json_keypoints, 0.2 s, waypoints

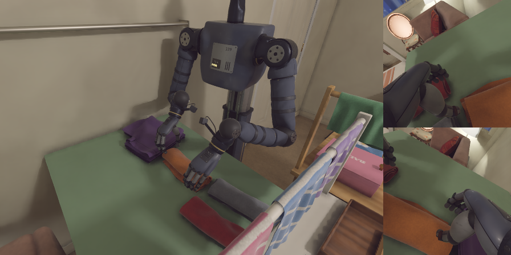R 420 -32 897, 2 22 -97, 99 -16 -2, 54, tips 15 12 124, 21 81 125, 4 81 125, -13 82 122, -28 84 109. L 483 162 899, -5 -19 -98, -100 9 3, 72, tips 15 -3 124, 21 -90 126, 4 -91 126, -13 -91 122, -27 -91 108. Base. Camera 909 486 1441, -66 -54 -53, -65 76 3
{"right": {"points": [418.0, -58.5, 1014.1, 383.7, -25.6, 897.8, 456.6, -37.7, 896.4], "thumb": [14.6, 12.3, 124.0], "index": [20.8, 81.1, 125.3], "middle": [4.0, 81.4, 125.4], "ring": [-12.7, 81.6, 122.0], "little": [-28.1, 83.9, 109.4]}, "left": {"points": [489.0, 184.9, 1016.8, 437.4, 166.2, 900.6, 529.2, 157.7, 897.8], "thumb": [15.0, -3.3, 124.5], "index": [21.4, -90.2, 125.6], "middle": [3.8, -90.8, 125.6], "ring": [-12.5, -91.3, 121.8], "little": [-27.4, -90.8, 108.4]}, "base": [0.0, 0.0, 0.000]}

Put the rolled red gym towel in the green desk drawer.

{"right": {"points": [417.7, -49.8, 1020.6, 384.7, -17.9, 903.7, 457.6, -30.0, 903.2], "thumb": [14.8, 12.1, 124.0], "index": [20.8, 81.7, 125.3], "middle": [4.0, 81.5, 125.4], "ring": [-12.7, 81.8, 122.0], "little": [-28.0, 83.9, 109.4]}, "left": {"points": [518.0, 237.7, 1020.7, 459.4, 219.8, 904.6, 565.6, 210.3, 901.4], "thumb": [15.0, 4.7, 124.5], "index": [21.4, -97.2, 125.7], "middle": [3.8, -97.6, 125.7], "ring": [-12.6, -98.1, 121.9], "little": [-27.5, -97.6, 106.1]}, "base": [-0.4, 0.0, 0.001]}
